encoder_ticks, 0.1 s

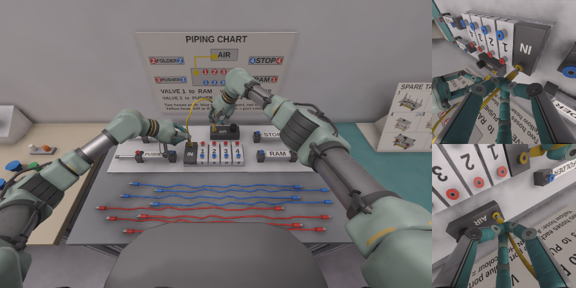R joints 72 3 -67 40 95 -81 16, 692 5 125, 21 34 -92, 74 56 37, 0, tips 0 -6 144, 6 1 147, -7 2 147. L joints 47 38 -53 91 89 -60 -2, 602 119 122, 40 -62 -68, -42 54 -73, 0, tips 0 4 143, 7 0 148, -7 -2 147. Torso joints 460. Base. Head 0 50. Camera 105 1 671, 64 0 -77, 0 -100 0
2866,2083,1282,2508,3129,1130,2229,0,0,-6,144,6,1,147,-7,2,147,2578,2480,1448,3083,3062,1363,2021,0,0,4,143,7,0,148,-7,-2,147,460,0,0,2048,2048,2617

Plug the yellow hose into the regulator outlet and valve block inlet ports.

2864,2075,1285,2489,3126,1139,2213,41,0,18,128,-30,-17,113,29,-17,113,2579,2472,1447,3069,3060,1366,2012,41,0,-15,129,-31,18,112,30,17,112,460,0,0,2048,2048,2617
